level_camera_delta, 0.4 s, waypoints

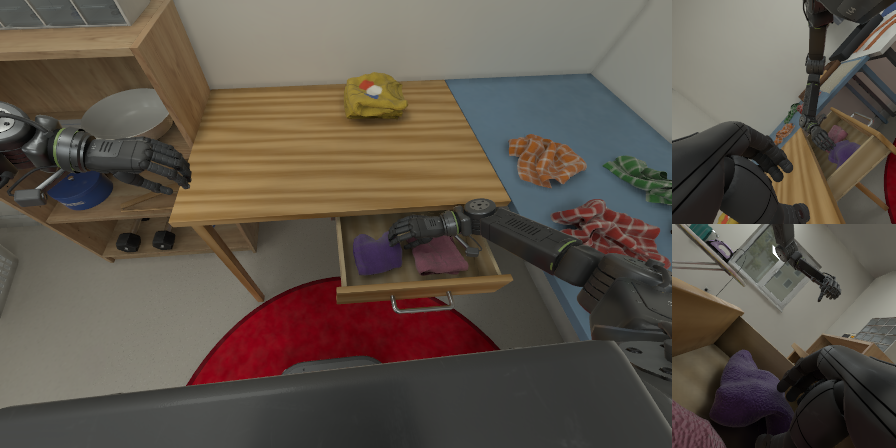R 171 610 326, -56 83 -5, -82 -56 -7, 42, tips 13 12 104, 18 67 105, 3 66 106, -10 67 103, -23 69 92. L -283 349 302, 42 90 13, -90 43 -4, 31, tips 13 -18 104, 18 -61 105, 3 -61 105, -11 -61 102, -23 -63 91. Base. Head -6 57. Camera 1331, 0 84 54, 100 0 0

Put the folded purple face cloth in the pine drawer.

R487515499500500500501t500500500i500500500m500501499r500499500l500500500 L500500500500500500499t500500500i500500500m500500500r500501500l500500500 B500500500 E500499
